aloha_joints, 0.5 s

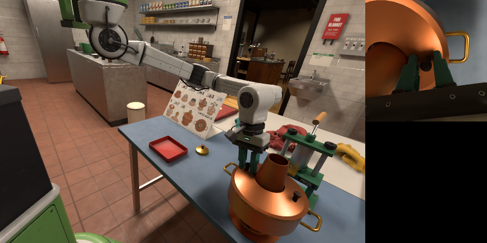R joints 48 71 86 90 -69 -84 -103, 257 -523 175, -10 -15 -98, 55 82 -18, 27. Torso joints 427. Base. Camera -207 -392 525, 88 19 -44, 24 -97 8
[0.833, 1.238, 1.502, 1.573, -1.201, -1.460, -1.789, 0.29, 0.427, 0.000, 0.000, 0.000]

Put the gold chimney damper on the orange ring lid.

[0.819, 1.255, 1.481, 1.605, -1.219, -1.488, -1.800, 0.43, 0.427, 0.000, 0.000, 0.000]
